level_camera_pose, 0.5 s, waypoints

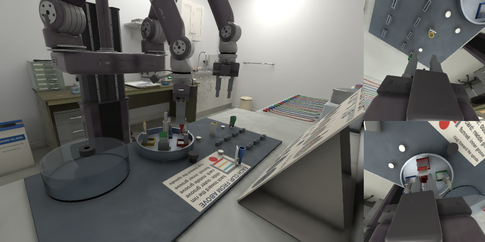R 1 196 563, 0 100 0, -1 0 -100, 18. L 171 133 702, 0 100 0, -95 0 31, 34. Base. Camera 1129, 1 34 94, 100 -3 0
R500549391500600500499500400018 L543533426500600500405500531034 B500500500

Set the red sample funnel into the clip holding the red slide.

R500552391500600500499500400014 B500499500
